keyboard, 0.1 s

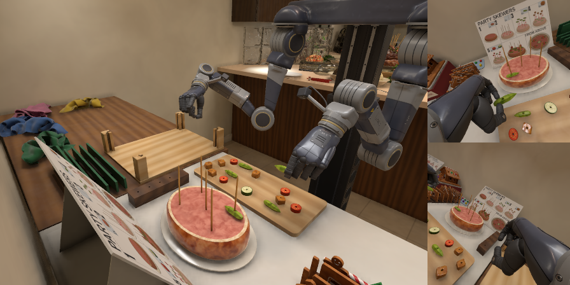R -65 306 839, 2 87 -49, -41 -44 -80, 5, tips 17 33 106, 18 62 108, 6 44 74, -10 40 66, -21 39 60. L 196 335 522, -23 95 20, 64 -1 77, 3, tips 18 -33 106, 18 -59 108, 7 -44 68, -10 -41 61, -21 -40 55. Base. Camera 489, 0 43 90, 100 -1 0

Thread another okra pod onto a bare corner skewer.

R> x1 L> a18 r9 s13 e1 x2
